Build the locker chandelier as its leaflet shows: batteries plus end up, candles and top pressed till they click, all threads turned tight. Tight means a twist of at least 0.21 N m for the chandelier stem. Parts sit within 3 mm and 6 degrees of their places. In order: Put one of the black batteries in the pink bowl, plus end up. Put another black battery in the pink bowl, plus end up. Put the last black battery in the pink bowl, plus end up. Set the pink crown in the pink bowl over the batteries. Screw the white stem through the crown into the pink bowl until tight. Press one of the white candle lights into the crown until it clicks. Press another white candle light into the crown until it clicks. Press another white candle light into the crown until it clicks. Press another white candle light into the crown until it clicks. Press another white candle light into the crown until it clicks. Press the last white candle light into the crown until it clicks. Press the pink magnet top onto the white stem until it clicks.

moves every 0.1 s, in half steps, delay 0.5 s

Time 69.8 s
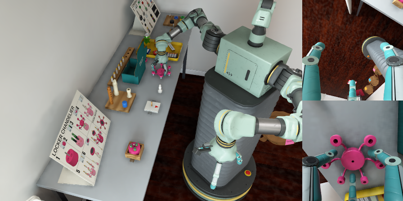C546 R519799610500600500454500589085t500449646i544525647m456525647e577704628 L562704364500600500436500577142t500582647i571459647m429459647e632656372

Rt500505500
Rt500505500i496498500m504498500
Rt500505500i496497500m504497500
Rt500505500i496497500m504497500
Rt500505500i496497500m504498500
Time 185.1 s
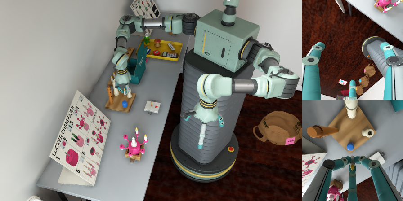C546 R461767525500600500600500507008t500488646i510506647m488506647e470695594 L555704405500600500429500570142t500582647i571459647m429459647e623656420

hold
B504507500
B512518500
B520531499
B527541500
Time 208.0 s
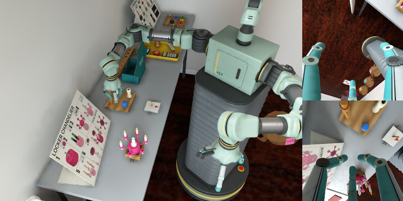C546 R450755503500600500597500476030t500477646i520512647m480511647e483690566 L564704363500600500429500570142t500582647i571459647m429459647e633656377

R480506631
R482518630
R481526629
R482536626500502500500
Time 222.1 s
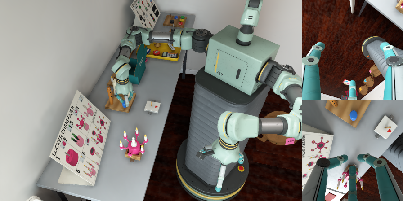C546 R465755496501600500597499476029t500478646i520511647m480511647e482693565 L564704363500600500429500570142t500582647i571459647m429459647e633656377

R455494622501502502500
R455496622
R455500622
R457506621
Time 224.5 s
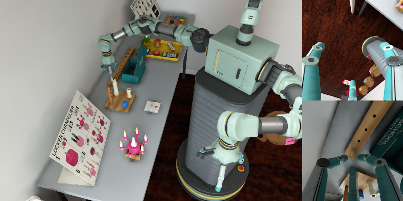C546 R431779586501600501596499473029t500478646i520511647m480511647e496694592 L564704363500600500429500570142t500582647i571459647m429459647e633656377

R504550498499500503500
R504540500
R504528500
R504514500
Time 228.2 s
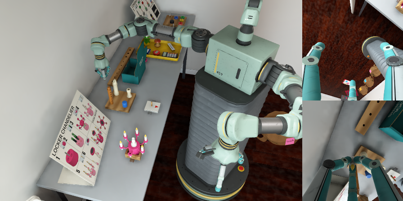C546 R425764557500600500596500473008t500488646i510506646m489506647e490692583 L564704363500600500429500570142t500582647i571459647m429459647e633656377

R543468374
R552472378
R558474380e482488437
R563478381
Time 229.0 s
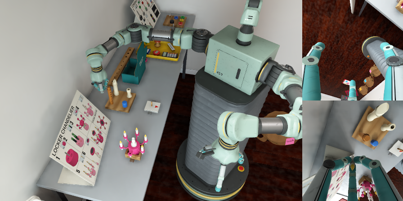C546 R431752513500600501597500474008t500488646i510506646m489506647e481689563 L564704363500600500429500570142t500582647i571459647m429459647e633656377

R571500384i490496495m510494494
R569506385497498499500
R567512384
R564520383
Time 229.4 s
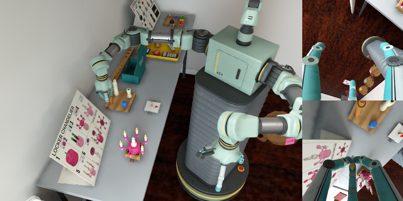C546 R442748492500600501597500474008t500488646i510506646m489506647e479687552 L564704363500600500429500570142t500582647i571459647m429459647e633656377

R561526382
R558536384
R554540386
R548548392
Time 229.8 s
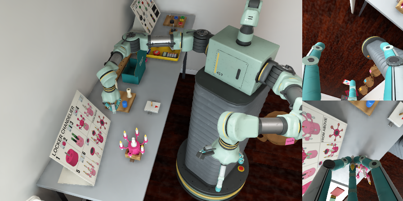C546 R453749471500600501597500474008t500488646i510506646m489506647e478688537 L564704363500600500429500570142t500582647i571459647m429459647e633656377

R543552399
R535552417
R527548433
R517538456
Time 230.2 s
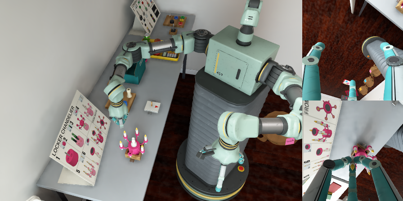C546 R464754450500600500597500475008t500488646i510506646m489506646e480692519 L564704363500600500429500570142t500582647i571459647m429459647e633656377

R511530474
R506518490
hold
hold
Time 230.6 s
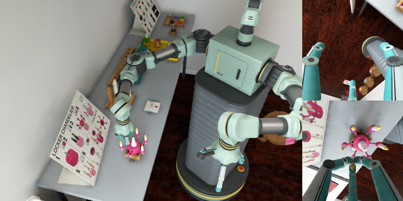C546 R471763432501600500597499475008t500488646i510506646m489506646e486698501 L564704362500600500429500570142t500582647i571459647m429459647e633656377

hold
hold
hold
R500496504
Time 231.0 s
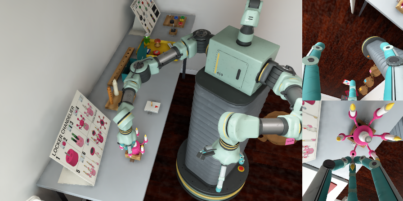C546 R473769425500600500597500475008t500488646i510506646m489506646e490701494 L564704362500600500429500570142t500582647i571459647m429459647e633656377

hold
R501496506
hold
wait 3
R502502504
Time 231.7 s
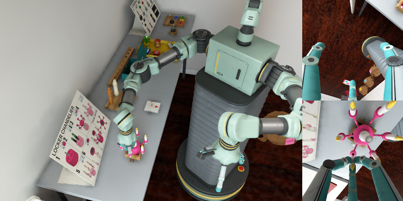C546 R473769425500600500597500475008t500488646i510506646m489506646e490702494 L564704362500600500429500570142t500582647i571459647m429459647e633656377

R503506505
R503508505
R503508505
R502506504
R502506504
R503506501
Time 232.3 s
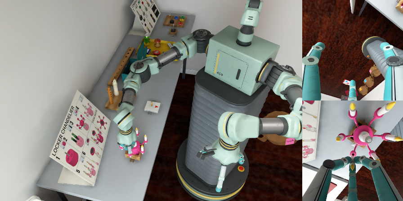C546 R473769425500600500597500475008t500488646i510506646m489506646e490702494 L564704362500600500429500570142t500582647i571459647m429459647e633656377

R503508501
R502508499
R501508502
R501504502
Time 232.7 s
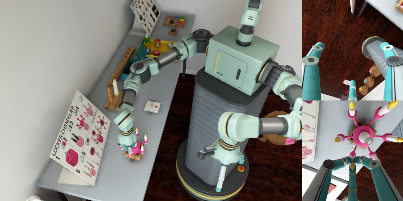C546 R473771426500600500597500475008t500488646i510506646m489506646e490703495 L564704362500600500429500570142t500582647i571459647m429459647e633656377

hold
hold
R500504504
R500506504
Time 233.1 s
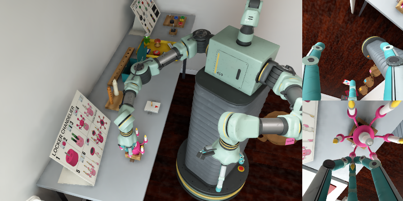C546 R474773425500600500597500475008t500488646i510506646m489506646e491704494 L564704362500600500429500570142t500582647i571459647m429459647e633656377

R500510504
R501512506
R501516506
R501516506i491495496m511495495
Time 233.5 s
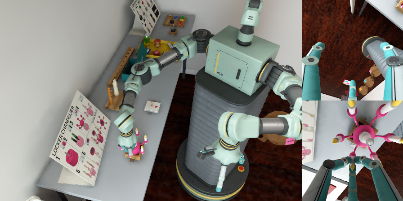C546 R473773425500600500597500475008t500488646i510506646m489506646e491704494 L564704363500600500429500570142t500582647i571459647m429459647e633656377

hold
hold
hold
R500506504
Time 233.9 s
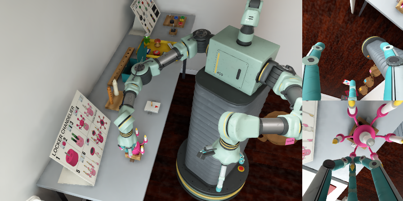C546 R473774425500600499597500475008t500488646i510506646m489506646e491704494 L565704363500600500429500570142t500582647i571459647m429459647e633656377

hold
hold
R501502506t500505498i493496496m508495496
R502496508t500502499i497499499m503498499
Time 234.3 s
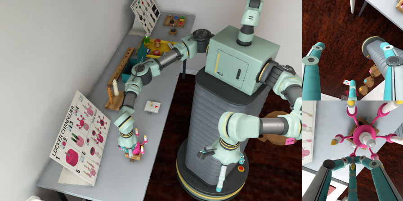C546 R473775425500600499597500475008t500489646i510506647m489506646e491705493 L564704362500600500429500570142t500582647i571459647m429459647e633656377

R502486508503500501500t500499500i501500500m499500500
R502472508t500498500i502501500m498501500
R501448506t500497500i503502500m498502500
R501428511t500496500i503502500m497502500
R499416535500502500500t500488500i510506500m490506500
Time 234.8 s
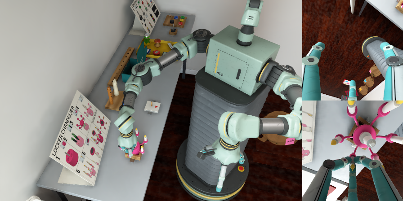C546 R473775425500600499597500475008t500488646i510506647m489506647e491705494 L564704362500600500429500570142t500582647i571459647m429459647e633656377

R493416567500504500500t500481500i517510500m484509500
R486426599500508500500t500476500i522513500m478512500
R480440618500510500500t500475500i523514500m477513500
R475458630502510499500
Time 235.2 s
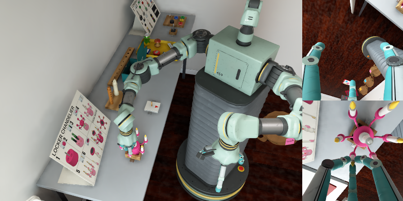C546 R473768426500600501597500475015t500485646i513508647m486508647e490700495 L564704362500600500429500570142t500582647i571459647m429459647e633656377

R470470633501510497500
R468482634501512497500
R465488633500512500500
R465494633500512500500t500499500i501500500
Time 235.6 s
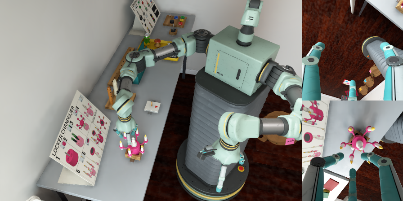C546 R472756437499600500596501472057t500463647i531518647m469518647e484694505 L564704362500600500429500570142t500582647i571459647m429459647e633656377

R465498633502512499500
R468502634502512499500
R470504633502512499500
R471504634500512500500
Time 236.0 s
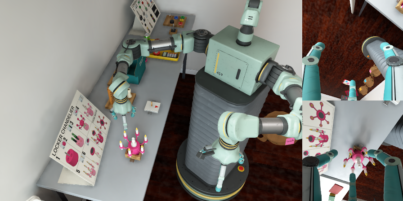C546 R466752460500600500594500466084t500450647i543525647m457525647e479691527 L564704363500600500429500570142t500582647i571459647m429459647e633656377

R473504635500512500500
R476506636500512500500
R480506634502510499500
R481506633502512499500
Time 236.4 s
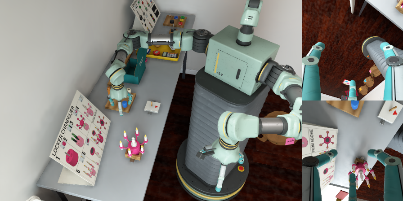C546 R460752486500600501591500458085t500449647i544525647m456525647e480690554 L564704363500600500429500570142t500582647i571459647m429459647e633656377

R484506634500512500500
R488506636501512502500
R490504637501512502500
R492504636500512500500
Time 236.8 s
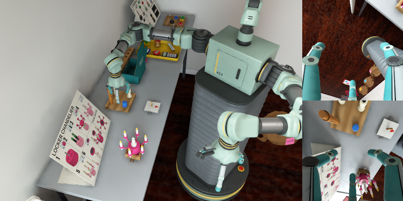C546 R455753507500600500588500453085t500449647i544525647m456525647e484690569 L564704363500600500429500570142t500582647i571459647m429459647e633656377

R494504635500512500500
R497504636500512500500
R499504637501510502500
R501506636503512501500
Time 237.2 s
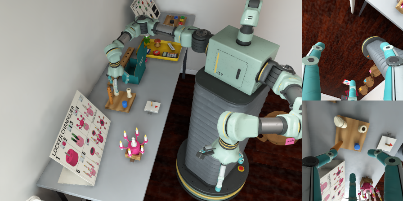C546 R452755531500600501584500446085t500449647i544525647m456525647e492690586 L564704363500600500429500570142t500582647i571459647m429459647e633656377

R504506637502512499500
R506506636500512500500
R508508637500512500500e546494539
R512508635501512502500e547500536
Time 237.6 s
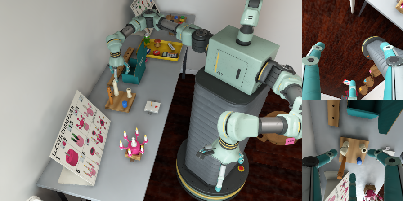C546 R451756558500600500580500440085t500449647i544525647m456525647e505687603 L564704363500600500429500570142t500582647i571459647m429459647e633656377

R514510634501512502500
R518512634500512500500
R521514634500512500500
R525516634500512500500
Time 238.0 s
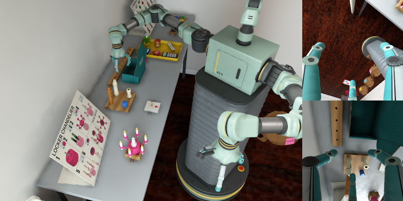C546 R451758579501600500576500435085t500449647i544525647m456525647e512685609 L564704363500600500429500570142t500582647i571459647m429459647e633656377

R531520631501510502500
R538524629503510501500e525512516
R546530626503512501500e525520516
R555538618500512500500
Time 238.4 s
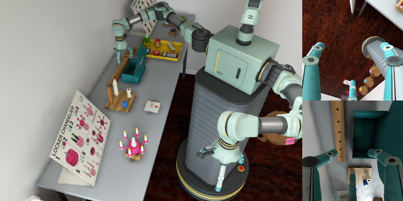C546 R453760602500600500571500430085t500449647i544525647m456525647e520685615 L564704363500600500429500570142t500582647i571459647m429459647e633656377

R562548610500512500500
R569556594500512500500
R572562577503510501500
R566564555501508502500e535542515
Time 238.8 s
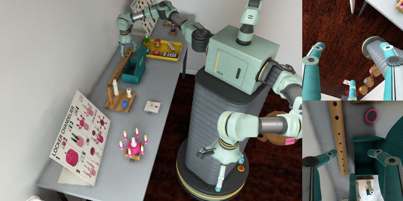C546 R460765628500600501566500425085t500449647i544525647m456525647e527686619 L564704363500600500429500570142t500582647i571459647m429459647e633656377

R554562537
R536552519500502500500
R521538509
R510522501
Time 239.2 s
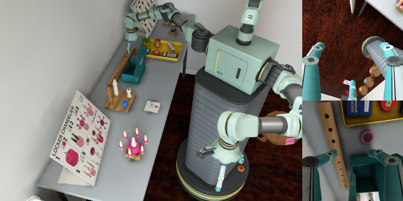C546 R471775645501600500560500420085t500449647i544525647m456525647e532691621 L564704363500600500429500570142t500582647i571459647m429459647e633656377

hold
hold
hold
hold
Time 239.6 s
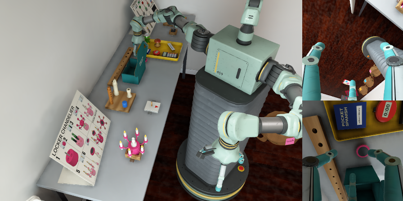C546 R478785650501600500559500419085t500449647i544525647m456525647e536697622 L564704363500600500429500570142t500582647i571459647m429459647e632656377

hold
hold
R504496498
hold
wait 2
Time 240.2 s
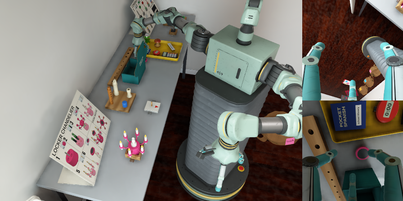C546 R478787650501600501558500419085t500449647i544525647m456525647e536698622 L564704363500600500429500570142t500582647i571459647m429459647e632656377

R508504498
R515512494
R522524490
R526534488
R523542492498502501500
R515546494
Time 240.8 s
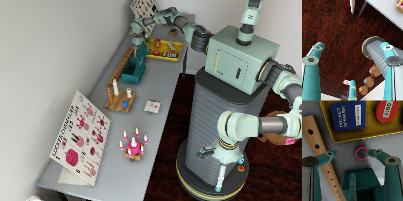C546 R478787650501600501558500419085t500449647i544525647m456525647e536698622 L564704363500600500429500570142t500582647i571459647m429459647e632656377

R506538499
R502528499
hold
hold
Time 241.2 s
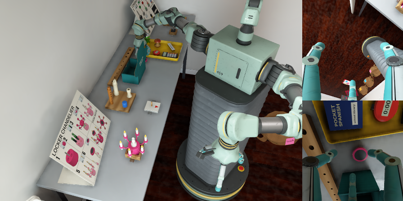C546 R481790649501600501558500419085t500449647i544525647m456525647e538699623 L564704363500600500429500570142t500582647i571459647m429459647e632656377

hold
Rt500504500i497498500m504498500
R503498501t500505500i496498500
Rt500505500i496498500m504498500
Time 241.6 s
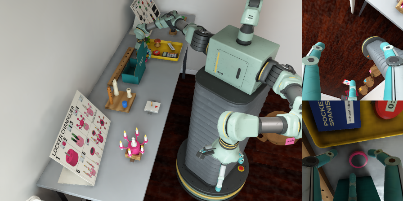C546 R483798648500600500558500418085t500449647i544525647m456525647e538705622 L564704363500600500429500570142t500582647i571459647m429459647e632656377

Rt500505500i496498500m504497500
Rt500505500i496497500m504497500
Rt500505500i496497500m504497500
Rt500505500i495497500m505498500
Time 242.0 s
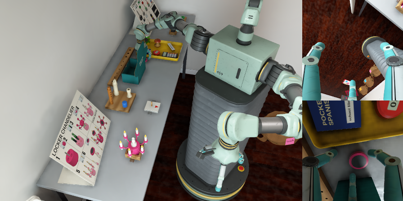C546 R483799648500600500558500418084t500450647i543525647m457525647e538705622 L564704363500600500429500570142t500582647i571459647m429459647e632656377

Rt500505500i495497500m505498500
Rt500505500i495497500m505498500
Rt500505500i495497500m505497500
Rt500505500i495497500m505497500
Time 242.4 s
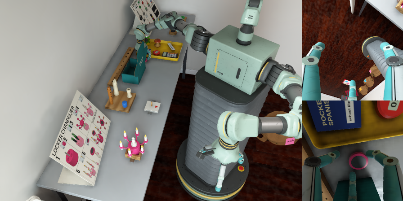C546 R483799648500600500558500418072t500457647i539522647m462522647e538705622 L564704363500600500429500570142t500582647i571459647m429459647e632656377

Rt500505500i495497500m505497500
Rt500505500i499500500m501500500
Rt500505500
Rt500505500i499501499
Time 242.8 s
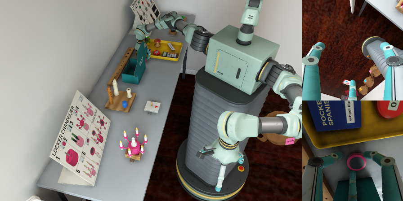C546 R483799648500600500558500418058t500464647i533519647m468519647e538705622 L564704363500600500429500570142t500582647i571459647m429459647e632656377

Rt500505500
Rt500505500
Rt500505500
Rt500505500i499500500
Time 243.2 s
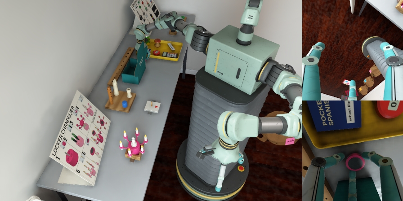C546 R483799648500600500558500418051t500469647i531517647m470517647e538705622 L564704363500600500429500570142t500582647i571459647m429459647e632656377

Rt500501500m502499499
Rt500504498i492495498m509495497
Rt500509496i486491495m515491495
Rt500513494i481489493m518489493
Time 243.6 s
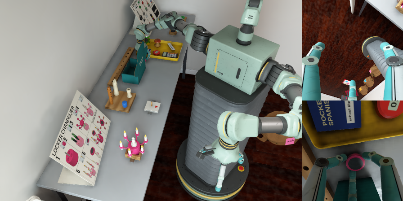C546 R483799648500600500558500418047t500476647i531518647m469518647e538705622 L564704363500600500429500570142t500582647i571459647m429459647e632656377

Ri482491493
hold
Ri483491494m518491494
hold
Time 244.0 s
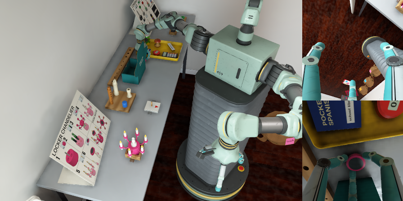C546 R483799648500600500558500418044t500478647i530517647m471517646e538705622 L564704363500600500429500570142t500582647i571459647m429459647e632656377

hold
R502486499
R502472499
R497450504501498502500
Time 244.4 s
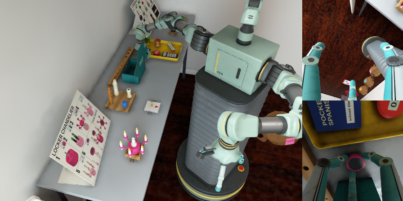C546 R483799648500600500558500418043t500479646i529517646m471516646e538705622 L564704363500600500429500570142t500582647i571459647m429459647e632656377

R492434507e505464509
R476418502501496502500e491458505
R458408489500492500500e477454496
R442410461500490500500
R434422433500488500500
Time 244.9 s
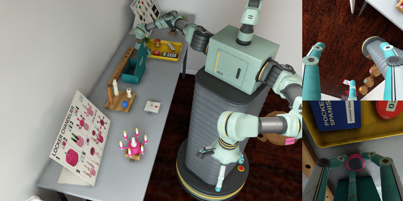C546 R482796648500600500558500419043t500479646i529517646m471516646e538704622 L564704363500600500429500570142t500582647i571459647m429459647e632656377

R436438407500488500500
R441448396500488500500
R448454387498488501500m519492494e465478482
R452458383498488501500e463486482
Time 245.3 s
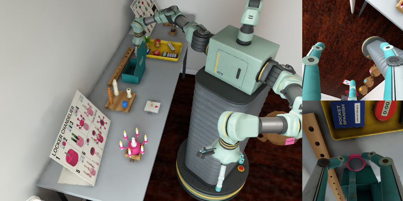C546 R477783648500600500561501420043t500479646i529517646m471516646e538696623 L564704363500600500429500570142t500582647i571459647m429459647e632656377

R456462381498486501500e462492480
R461464378500488500500e458494477
R464466376500488500500
R471466375500488500500
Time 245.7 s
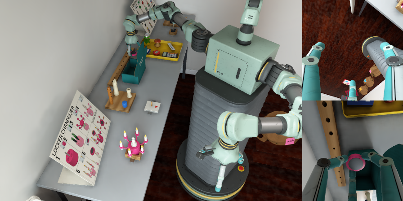C546 R465771630500600501567501425043t500479646i529517646m471516646e530687621 L564704363500600500429500570142t500582647i571459647m429459647e632656377

R477468374500488500500
R485468372500488500500
R493470370498488501500
R500470370498488501500
